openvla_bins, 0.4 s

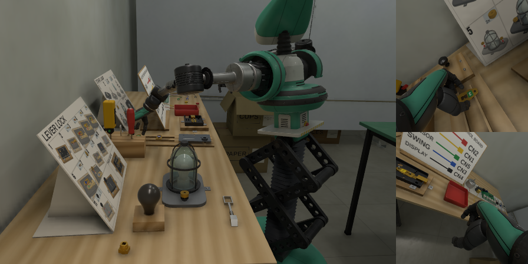R 171 -254 1880, -5 95 32, -98 -11 17, 34, tips 15 13 125, 15 80 126, 6 44 74, -10 40 66, -21 39 59. L -280 3 1416, -4 92 40, 100 1 6, 19, tips 15 -23 125, 15 -70 125, 6 -44 74, -10 -40 66, -21 -39 60. Base. Camera 488, 4 -95 -31

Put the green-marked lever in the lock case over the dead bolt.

128 128 128 128 128 128 91 128 128 128 128 128 128 128 128 128 128 128 128 128 128 128 128 133 132 128 131 129 51 128 128 128 128 128 128 128 128 128 128 128 128 128 128 128 128 128 128
